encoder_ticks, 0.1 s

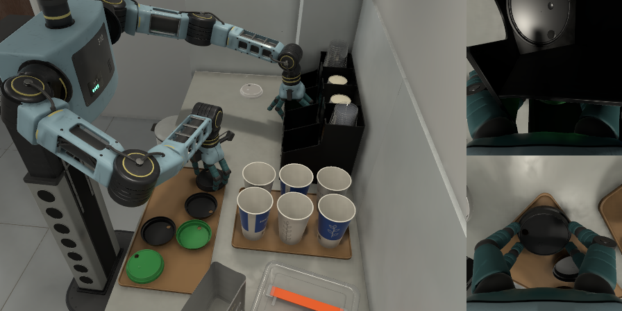R joints 67 24 -90 99 -113 84 -63, 411 -34 28, 1 0 -100, 76 -65 0, 70, tips 18 -43 131, 19 43 131, -19 43 131, -19 -43 131. L joints 73 26 -78 41 -105 73 6, 650 277 54, 14 -1 -99, 97 -17 14, 112, tips 18 56 130, 19 -89 118, -19 -27 131, -19 64 129. Torso joints 806. Base. Camera 590 -845 855, -10 74 -67, 99 13 0
2810,2320,1021,3175,765,3002,1327,70,18,-43,131,19,43,131,-19,43,131,-19,-43,131,2880,2339,1159,2518,850,2881,2113,112,18,56,130,19,-89,118,-19,-27,131,-19,64,129,806,0,0,2048

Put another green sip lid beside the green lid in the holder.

2807,2321,1020,3169,764,2997,1321,55,18,-38,131,20,34,131,-18,34,131,-18,-34,131,2881,2331,1160,2504,851,2881,2107,112,18,49,131,19,-88,119,-19,-18,129,-19,51,133,806,0,0,2048
